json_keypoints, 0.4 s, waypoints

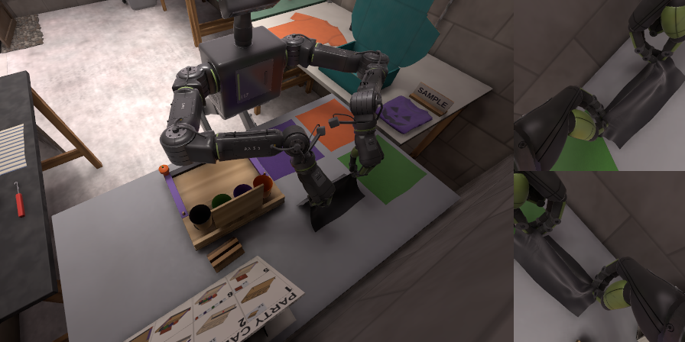R 583 -80 93, 0 0 -100, 97 26 0, 0, tips 17 44 122, 24 57 124, 6 56 124, -10 43 56, -22 42 51. L 576 96 95, 0 0 -100, -97 22 0, 0, tips 18 -37 123, 23 -56 124, 8 -47 126, -10 -43 56, -22 -41 51. Base. Camera 758 -413 725, -47 31 -83, 53 85 1
{"right": {"points": [583.1, -79.7, 213.4, 573.5, -82.2, 93.3, 592.8, -77.0, 93.4], "thumb": [16.6, 44.0, 121.8], "index": [23.7, 56.7, 124.4], "middle": [6.3, 55.6, 123.8], "ring": [-9.9, 43.0, 56.0], "little": [-21.7, 42.0, 50.9]}, "left": {"points": [575.1, 96.5, 214.6, 565.8, 98.7, 94.6, 585.3, 94.2, 94.6], "thumb": [18.0, -37.4, 123.4], "index": [22.9, -56.0, 123.6], "middle": [7.8, -46.8, 125.7], "ring": [-9.9, -42.7, 56.0], "little": [-21.6, -41.5, 50.8]}, "base": [0.0, 0.0, 0.000]}

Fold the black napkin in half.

{"right": {"points": [598.7, -78.8, 250.9, 588.8, -81.6, 130.9, 608.6, -76.3, 130.9], "thumb": [16.5, 49.9, 119.6], "index": [22.1, 52.7, 123.0], "middle": [6.1, 52.6, 122.5], "ring": [-10.1, 42.6, 56.3], "little": [-21.3, 41.4, 51.2]}, "left": {"points": [592.4, 98.3, 252.8, 583.1, 100.6, 132.7, 602.6, 96.1, 132.8], "thumb": [16.7, -46.8, 120.1], "index": [22.2, -55.2, 122.9], "middle": [5.6, -39.9, 121.7], "ring": [-10.0, -42.4, 56.0], "little": [-21.2, -41.5, 50.8]}, "base": [0.0, 0.2, 0.000]}
